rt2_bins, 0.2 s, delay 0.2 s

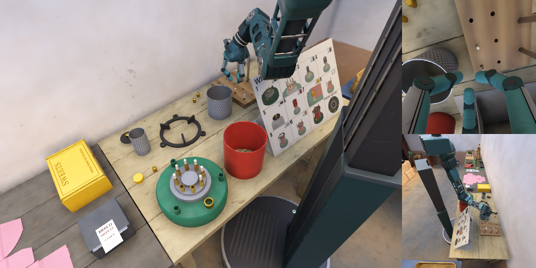R 305 -347 140, 0 1 -100, -97 -22 0, 24, tips 0 -20 153, 18 10 152, -18 10 152. Base. Camera 85 491 707, 31 -62 -72, -93 -36 -9

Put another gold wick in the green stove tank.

0 131 121 117 128 128 120 214 128 128 128 128 128 128 128 128 128 128 128 128
